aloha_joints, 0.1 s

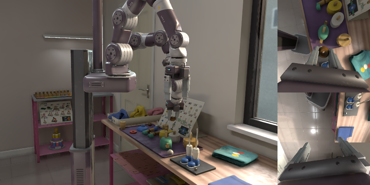R joints 40 13 19 117 0 31 14, 303 -397 440, 0 0 -100, 81 58 0, 94. L joints -38 61 13 91 -32 36 -19, 374 34 237, -3 42 -91, 100 6 0, 34. Torso joints 986. Base. Camera 92 -1397 606, 5 99 -15, 100 -5 1
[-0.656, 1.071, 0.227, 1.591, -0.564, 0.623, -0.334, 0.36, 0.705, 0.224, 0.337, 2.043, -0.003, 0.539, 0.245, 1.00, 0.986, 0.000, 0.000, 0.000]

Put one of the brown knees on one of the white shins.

[-0.735, 1.075, 0.199, 1.545, -0.708, 0.624, -0.536, 0.00, 0.704, 0.224, 0.336, 2.043, -0.002, 0.540, 0.245, 1.00, 0.986, 0.000, 0.000, 0.000]
